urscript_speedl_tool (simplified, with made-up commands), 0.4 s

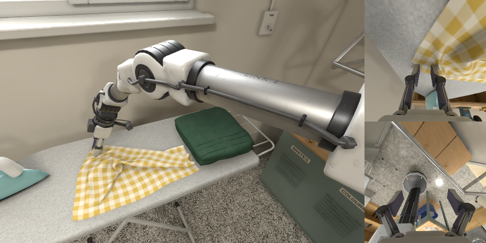R 896 130 398, 0 100 0, 94 0 -35, 96. L -301 561 492, -38 92 -12, 37 3 -93, 26. Camera 1461, 3 64 76, 100 -4 0

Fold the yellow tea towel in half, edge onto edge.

right: speedl(in_tool([0.000, 0.000, 0.000, 0.00, 0.00, 0.00]), a=5)
right: rq_move(0)
left: speedl(in_tool([0.003, -0.022, 0.003, -0.03, -0.01, 0.01]), a=5)
left: rq_move(146)
